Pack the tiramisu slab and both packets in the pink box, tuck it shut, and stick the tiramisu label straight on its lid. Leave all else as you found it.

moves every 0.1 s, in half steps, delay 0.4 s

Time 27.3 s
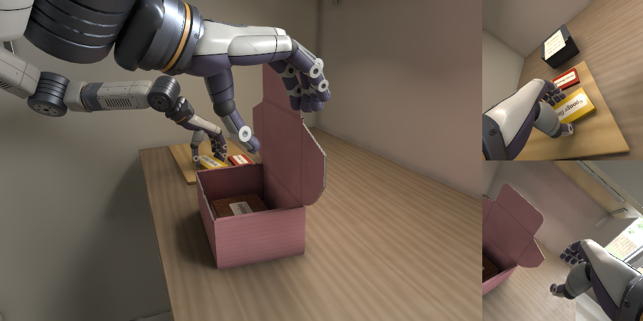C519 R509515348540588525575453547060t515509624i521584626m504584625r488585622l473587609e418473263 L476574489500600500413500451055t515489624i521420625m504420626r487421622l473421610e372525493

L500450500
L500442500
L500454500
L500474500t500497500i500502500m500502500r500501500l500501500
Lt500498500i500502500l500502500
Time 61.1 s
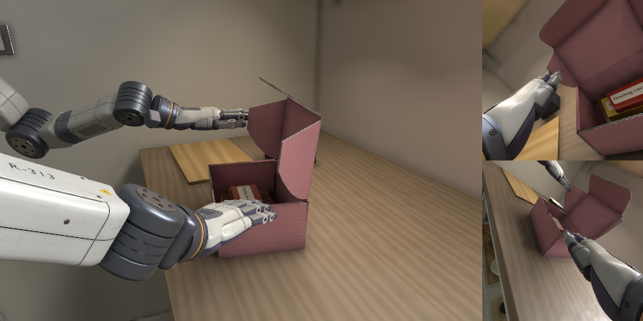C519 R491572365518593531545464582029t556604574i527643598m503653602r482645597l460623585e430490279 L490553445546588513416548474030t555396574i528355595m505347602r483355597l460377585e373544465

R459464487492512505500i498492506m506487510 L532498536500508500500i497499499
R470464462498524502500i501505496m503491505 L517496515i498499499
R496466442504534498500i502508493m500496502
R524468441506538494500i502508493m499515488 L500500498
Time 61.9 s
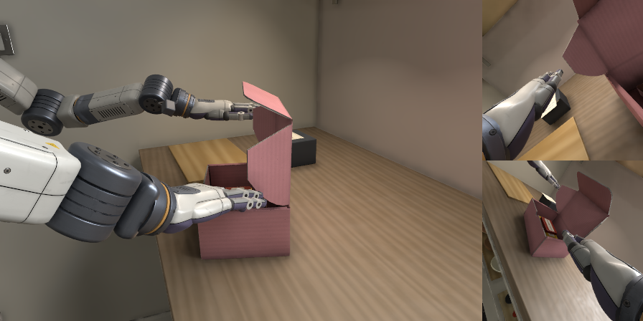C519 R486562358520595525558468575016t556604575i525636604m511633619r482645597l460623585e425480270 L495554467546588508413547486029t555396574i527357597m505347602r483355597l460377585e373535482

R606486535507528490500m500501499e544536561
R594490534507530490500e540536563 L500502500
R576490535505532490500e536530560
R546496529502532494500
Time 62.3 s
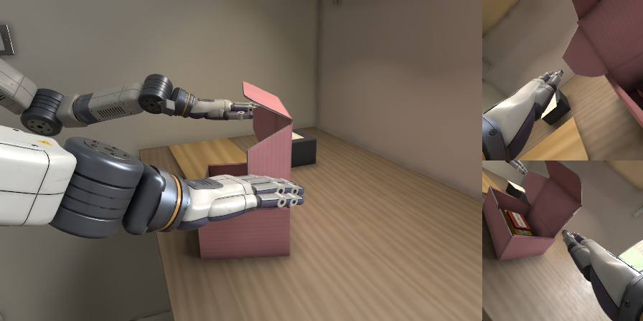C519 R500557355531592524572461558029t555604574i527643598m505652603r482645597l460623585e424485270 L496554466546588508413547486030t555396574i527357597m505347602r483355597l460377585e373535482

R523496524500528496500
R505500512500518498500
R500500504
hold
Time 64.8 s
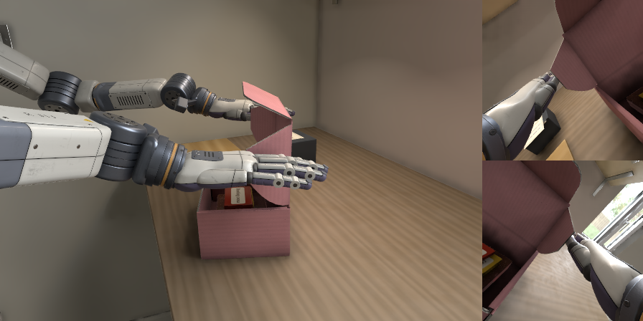C519 R505554366547588505588452509029t555604574i527643597m505653602r482645597l460623585e432498286 L507554459546588496412547507029t555396574i527357597m505347602r483355597l460377585e384525485

R510500499500474500500 L505502482502528500500
R515500491500466500500t503499500 L510500493502536500500
R515500491500464500500e488474467 L512500493500536500500t503501500e533420544
R514500493500466500500 L512500495500534500500e534424532
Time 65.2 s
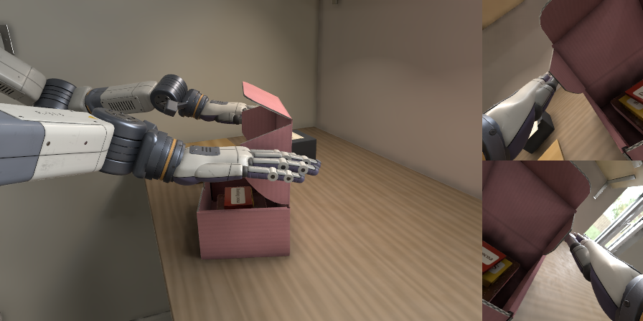C519 R504554371547588505587452509028t553605575i527643597m505653602r482645597l460623585e434499290 L503554451547588495412547508029t554396574i527357597m505347602r483355597l460377585e381529482

R514500497500470500500t503499499 L514500501500528500500e531448512
R512500499500470500500t503499499 L514500501500528502500e527478490
R516500499500468500500t504499499 L516498499502532502500t504502500e528502470
R518498501500464500500 L520498495502538500500t504502500e535510450
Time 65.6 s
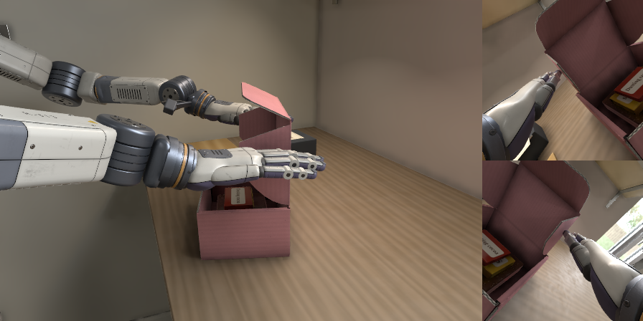C519 R506554370545588516583452529028t553605575i527643597m505653602r482645597l460623585e432496284 L505554449544588485416547528028t552395575i527357597m505347602r483355597l460377585e385518489

R518498503500464500500 L520498493500538498500t506502499e542504445
R516498501500468500500t504498500 L517498491500534498500t505502499
R510500501498478500500 L509498493500522500500t504501499
L502498494t504501499
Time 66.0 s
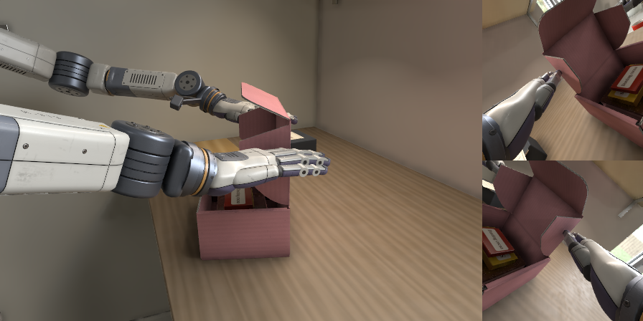C519 R509554370541588525575452546028t554605574i527643597m505653602r482645597l460623585e431493281 L508554449540589477423546545029t552395575i527357597m505347602r483355597l460377585e391512488

Lt505501500
Rt500500501 Lt506502500
Lt504501499
Rt502499500 Lt505502499
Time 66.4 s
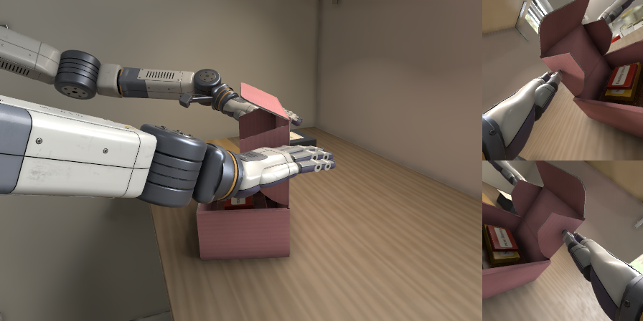C519 R512553371535588532565452560029t556604574i527643597m505653602r482645597l460623585e432490281 L511554448535588469434547558029t554396574i527357597m505347602r483355597l460377585e399512479

Rt502499500 Lt504501499
Lt506502499
Rt501500500 Lt506502499
hold
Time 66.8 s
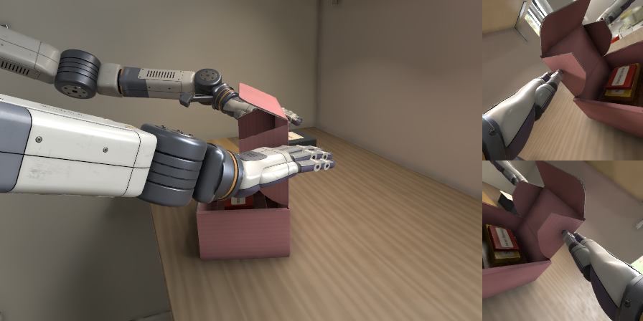C519 R512553371535588532565452560029t556604575i527643597m505653602r482645597l460623585e432490282 L511554448535588468434547558030t556396574i527357597m505347602r483355597l460377585e399512478

hold
Lt503501500
R492500499500498500500 L492500497502504500500t502501500
R478500499500494500500 L480500499502508500500
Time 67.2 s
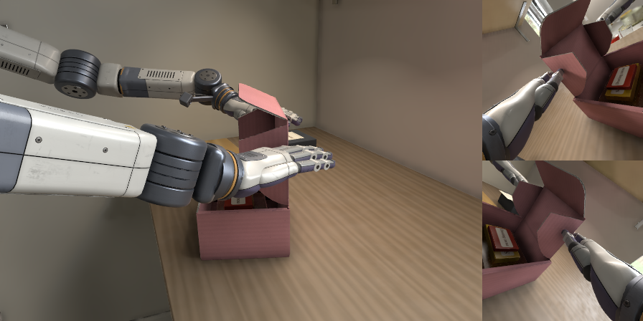C519 R512553371535588532565452560030t557603575i527643597m505653602r482645597l460623585e432490282 L511554448535588468434547558031t559397574i527357597m505347602r483355597l460377585e399512478

R468502496500490500500 L468502498500512500500t501501500
R464504496500488500500 L464506500500516500500t500500501
R464510498500486500500i500500499 L464510498500518500500t499499501
R466516500498484500500t500500499i501500499 L468516500502516500500
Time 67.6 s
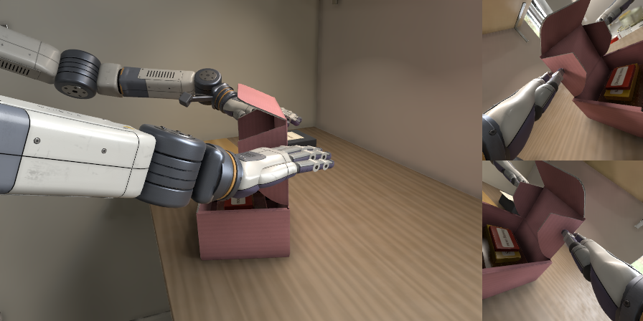C519 R511553371535588532564452560029t557604574i527643597m505653602r482645597l460623585e432490281 L510554448534588468435547559031t559398574i527357597m505347602r483355597l460377585e399512479

R468520500498484500500 L470522500502516500500t497499500
R470524500498484502500t499500500i502499501 L472524502502516500500t497499500
R470528498498482502500i502497504 L472528502502518500500t497499500i503503503
R474530496498480500500t502500500i503496505 L476530504502520500500i503503504
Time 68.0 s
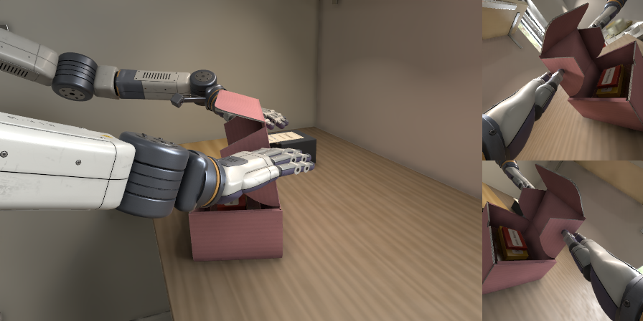C519 R504554370532588536559452565030t557604574i526643596m505653602r482645597l460623585e429491278 L503555448531588464441547566031t559397574i526356596m505347602r483355597l460377585e396514481

R482526495498484500500i503496505 L484526505502516502500t498499499i503503504
R494518498t500501500i502498503 L494516502i503503504
Rt498501500 L500510502t501500500i501505506
Rt498501500 Li500505506
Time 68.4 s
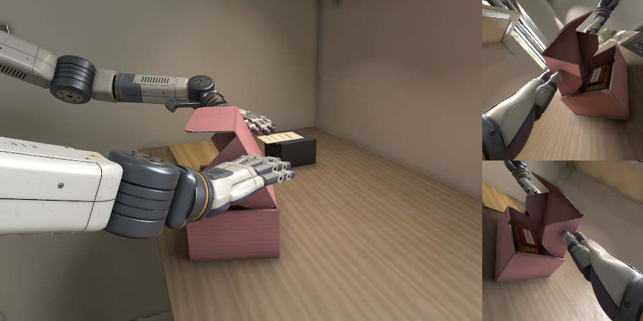C519 R497558369528588539551452571031t556603574i526645594m505653602r482645597l460623585e427493275 L497558448528588461450548572031t555396575i526354593m505347602r483355597l460377585e395515482

Rt498501500i499496505 Li500505506
R504506500498500502500t498501500i499496506 Li499505507
R504506500i498495506 Li499505506
Rt498501500i498496505
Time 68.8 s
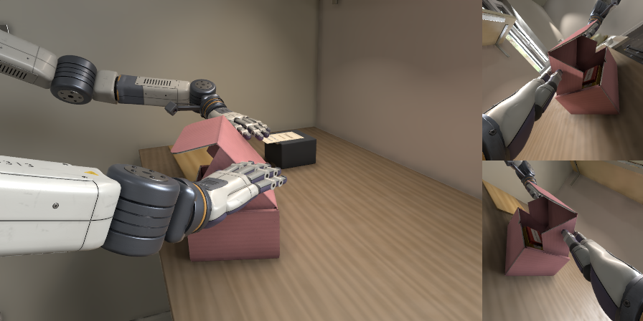C519 R495560369526587541546451574031t557604574i529646594m505653602r482645597l460623585e425496274 L495560449526587459453548574030t555396574i528355594m505347602r483355597l460377585e396515480

Ri498496504 Li499505505
Ri499498502 Li499503503
R502504500 L500512502i498502502
R496512498 L494520500
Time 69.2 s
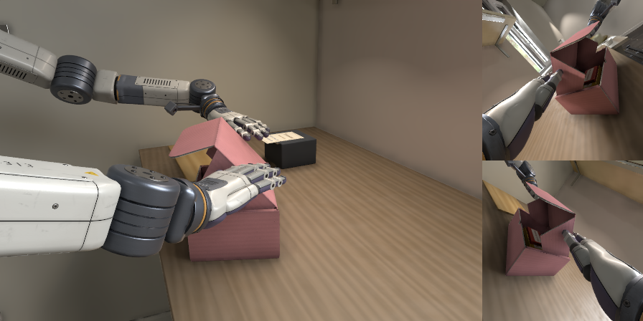C519 R495560369526587541546451574029t555604574i527643598m505653602r482645597l460623585e425496275 L495560448526587459454549574029t556396574i528357598m505347602r483355597l460377585e396515480

R488512493498502502500t501499500i500501499 L490526497
R483486485498508502500i500502498 L492524499i499502501
R479452481498514502500i500502497 L498518500i499501500
R475422484494520504500
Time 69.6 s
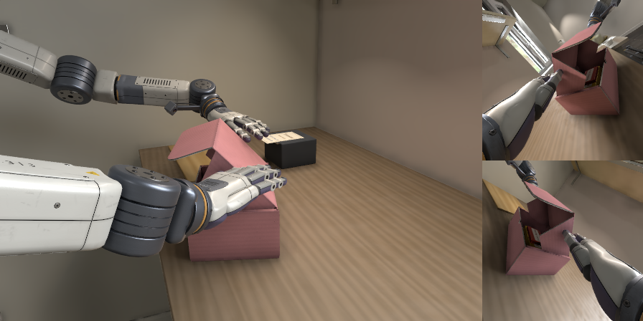C519 R495561369526588541546452574027t555604574i526641600m505653602r482645597l460623585e425495275 L495560448526587458454549574029t556396574i527359600m505347602r483355597l460377585e396515480

R466412498491522507500e499400478 Li498501499
R448426527489522509500e506424494 Li498500498
R430454556491520509500e515460511 Li499499497
R423476577491516507500 Li499498496
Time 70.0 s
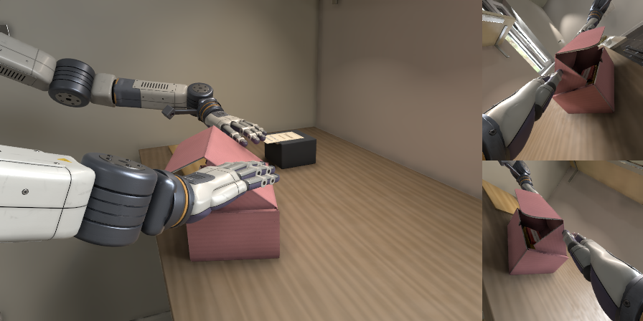C519 R491556366527589538552453572029t555604574i526643597m505653602r482645597l460623585e423492271 L493562448526587458454549574029t556396574i527358600m505347602r483355597l460377585e394517481

R422484587493516508500 Li499498495
R422490587494514506500 Li499497494
R422490587496514506500e553512576 Li500498495
R422494589496514506500e558512592 Li502499497
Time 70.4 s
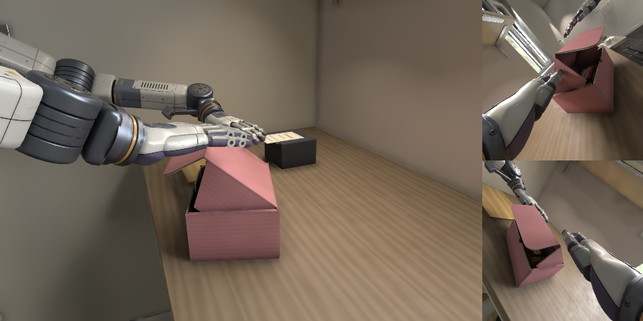C519 R480543372527592528564461566029t556604574i526643597m505653602r482645597l460623585e424477269 L493562448526587458454549574029t556396574i527357598m505347602r483355597l460377585e394517481

R426500591496514506500e559514614 Li502501499
R438516592494512506500 Li503501501
R452532591494508506500 Li502502503
R476546567496506506500 Li502502504
